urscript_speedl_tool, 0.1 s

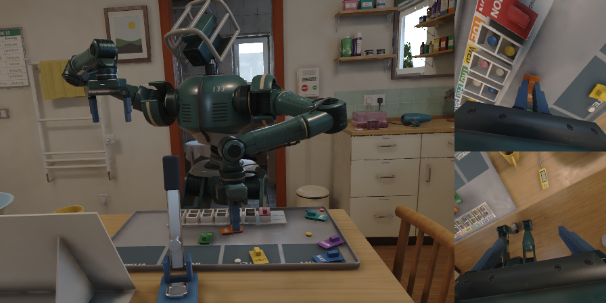R -370 79 1042, 0 100 0, -96 0 29, 110. L 2 365 833, 0 100 0, 22 0 -98, 11. Base. Camera 1191, -1 19 98, 100 5 0

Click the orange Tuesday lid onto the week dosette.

speedl(in_tool([0.000, 0.000, 0.000, 0.00, 0.00, 0.00]), a=5) # right
rq_move(0) # right
speedl(in_tool([0.000, -0.003, -0.053, 0.01, 0.00, 0.62]), a=5) # left
rq_move(255) # left
set_base([0.000, 0.000, 0.00])
